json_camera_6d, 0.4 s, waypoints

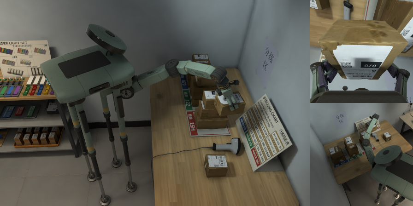R 451 -9 1595, 45 59 67, -19 -67 71, 110. Base. Camera 1438, -1 -73 -69
{"arm": {"position": [0.451, -0.009, 1.595], "rotation": [-0.873, 0.448, 0.192, -0.190, -0.674, 0.714], "gripper": 0.110}, "base": [0.000, 0.000, 0.000]}

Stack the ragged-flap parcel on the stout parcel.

{"arm": {"position": [0.441, -0.107, 1.616], "rotation": [-0.875, 0.437, 0.208, -0.169, -0.679, 0.715], "gripper": 0.105}, "base": [0.000, 0.000, 0.000]}
